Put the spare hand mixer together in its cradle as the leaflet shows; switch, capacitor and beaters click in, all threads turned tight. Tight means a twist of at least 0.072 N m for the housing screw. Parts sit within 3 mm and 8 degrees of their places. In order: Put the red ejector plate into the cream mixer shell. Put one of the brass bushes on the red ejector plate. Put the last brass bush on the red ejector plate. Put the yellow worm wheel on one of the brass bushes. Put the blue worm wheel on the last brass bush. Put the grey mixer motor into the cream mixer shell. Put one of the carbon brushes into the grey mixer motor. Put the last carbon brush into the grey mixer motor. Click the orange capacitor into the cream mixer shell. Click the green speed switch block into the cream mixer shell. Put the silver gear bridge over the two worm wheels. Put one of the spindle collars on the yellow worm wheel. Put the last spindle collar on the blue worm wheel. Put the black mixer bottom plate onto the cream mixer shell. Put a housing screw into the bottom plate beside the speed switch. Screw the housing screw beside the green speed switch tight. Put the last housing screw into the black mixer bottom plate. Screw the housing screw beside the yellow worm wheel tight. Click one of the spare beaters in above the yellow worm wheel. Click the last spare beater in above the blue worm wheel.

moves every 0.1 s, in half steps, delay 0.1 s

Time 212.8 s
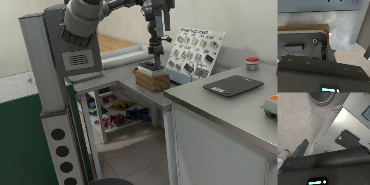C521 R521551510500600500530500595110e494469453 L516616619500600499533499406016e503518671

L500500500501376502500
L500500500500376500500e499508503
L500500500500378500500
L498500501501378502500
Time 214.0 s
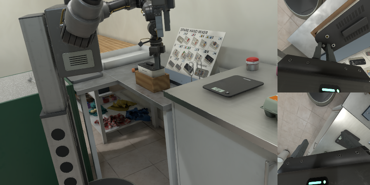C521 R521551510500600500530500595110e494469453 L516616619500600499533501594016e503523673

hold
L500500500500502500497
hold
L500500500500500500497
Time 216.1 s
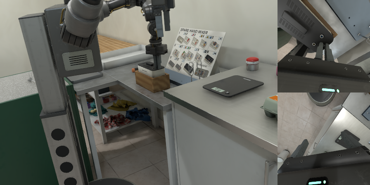C521 R521551510500600500530500595110e494469453 L516616619500600500580500441008e503520672

hold
hold
hold
L500500500500502500508
hold
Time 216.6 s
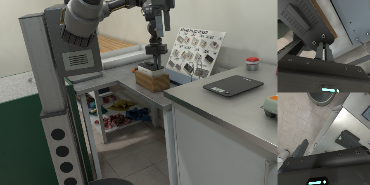C521 R521551510500600500530500595110e494469453 L516616619500600499593500463008e503521672

L500500500500500500500
hold
L500500500500486500500
L500500500500446500500
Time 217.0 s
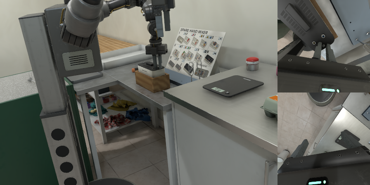C521 R521551510500600500530500595110e494469453 L516616619500600499593500462016e503521672

L500500500500408500500
L500500500501388502500e501504497
L500500500501386502500
L500500500501384502500
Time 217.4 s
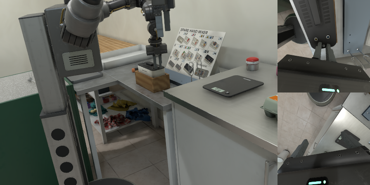C521 R521551510500600500530500595110e494469453 L516616619500600499599500516016e503522673

L498500501500398500493
L498500501500440500500
L500500500500478500500
L500500500500496500497
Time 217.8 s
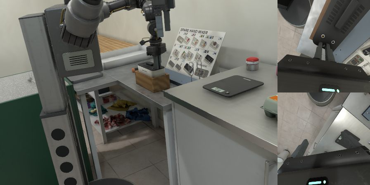C521 R521551510500600500530500595110e494469453 L516616619500600499568501573009e503524673

hold
L500500500500502500497
L500500500500516500497
L500500500500558500497e501488493
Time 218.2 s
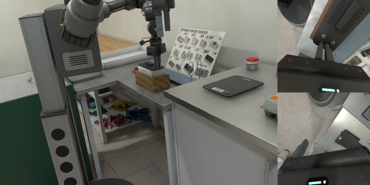C521 R521551510500600500530500595110e494469453 L516616619500600499567501574008e503524673

L500500500500598500497
L500500500500620500497
L500500500499622498497
L500500500499622498497e500490496
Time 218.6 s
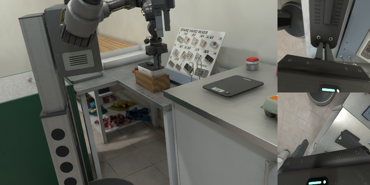C521 R521551510500600500530500595110e494469453 L516616619499600500597501525008e503522672

L500500500500614500500
L500500500500586500497
L500500500500558500497
L500500500500544500497
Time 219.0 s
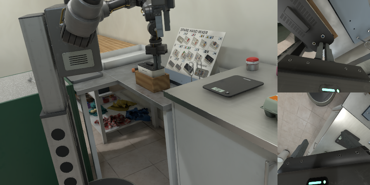C521 R521551510500600500530500595110e494469453 L516616619500600500588500452008e503520672

L500500500500540500500
L500500500498540501500
L500500500498550501500e498490496
L500500500500578500500
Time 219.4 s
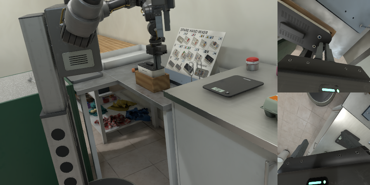C521 R521551510500600500530500595110e494469453 L516616619500600500569500428008e503520672

L500500500500484500500
hold
hold
hold
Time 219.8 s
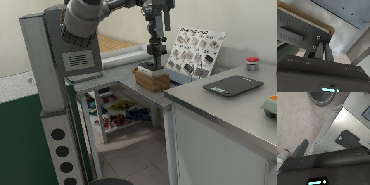C521 R521551510500600500530500595110e494469453 L516616619500600500567500426008e503520672

hold
L500500500500528500500
L500500500500556500500
L500500500500570500500
